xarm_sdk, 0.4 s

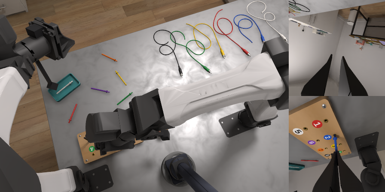R 135 139 73, 8 49 -86, -98 17 0, 4. L 462 181 159, 60 -72 -36, 75 66 -8, 20. Camera 29 104 667, 34 -14 -93, -36 -93 1
right.set_servo_cartesian([135.5, 139.1, 72.8, 179.8, 30.1, -100.1])
right.set_gripper_position(42)
left.set_servo_cartesian([461.8, 181.2, 159.0, -167.2, 68.1, 143.5])
left.set_gripper_position(223)

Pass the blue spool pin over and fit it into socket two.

right.set_servo_cartesian([135.5, 139.1, 69.5, 179.8, 30.1, -100.1])
right.set_gripper_position(0)
left.set_servo_cartesian([461.9, 181.2, 159.1, -167.1, 68.1, 143.4])
left.set_gripper_position(221)
